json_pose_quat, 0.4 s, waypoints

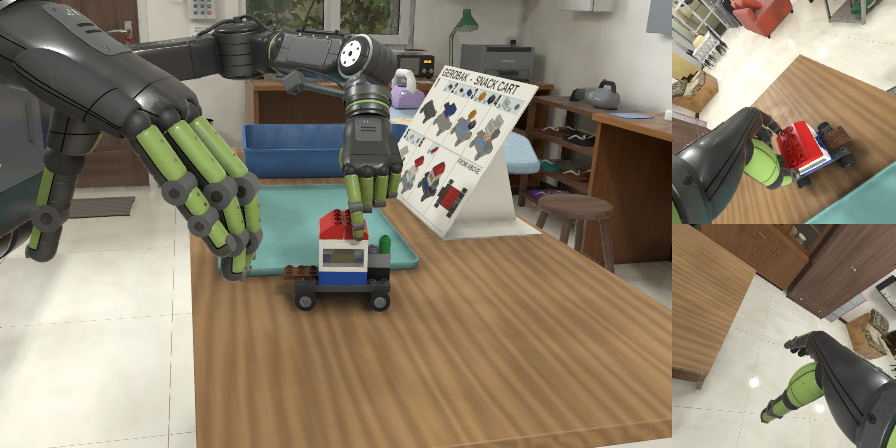R 401 -423 1046, 1 0 -100, 100 0 1, 96, tips 15 -12 123, 21 106 124, 4 106 125, -13 107 122, -28 104 102. L 522 59 912, -1 3 -100, -7 100 3, 38, tips 14 -11 124, 13 -83 125, 6 -45 63, -10 -43 56, -22 -42 51. Base. Camera 528 -783 1180, -4 95 -31, 100 4 2
{"right": {"position": [0.401, -0.423, 1.046], "rotation": [0.004, 0.707, 0.707, 0.003], "gripper": 0.096, "thumb": [0.015, -0.012, 0.123], "index": [0.021, 0.106, 0.124], "middle": [0.004, 0.106, 0.125], "ring": [-0.013, 0.107, 0.122], "little": [-0.028, 0.104, 0.102]}, "left": {"position": [0.522, 0.059, 0.912], "rotation": [0.005, 0.036, -0.999, -0.015], "gripper": 0.038, "thumb": [0.014, -0.011, 0.124], "index": [0.013, -0.083, 0.125], "middle": [0.006, -0.045, 0.063], "ring": [-0.010, -0.043, 0.056], "little": [-0.022, -0.042, 0.051]}, "base": [0.000, 0.000, 0.000]}

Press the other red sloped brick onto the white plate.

{"right": {"rotation": [0.004, 0.707, 0.707, 0.002]}, "left": {"position": [0.521, 0.060, 0.903], "rotation": [0.007, 0.036, -0.999, 0.008], "gripper": 0.023, "thumb": [0.018, -0.055, 0.112], "index": [0.019, -0.041, 0.113], "middle": [0.006, -0.044, 0.063], "little": [-0.021, -0.041, 0.052]}}
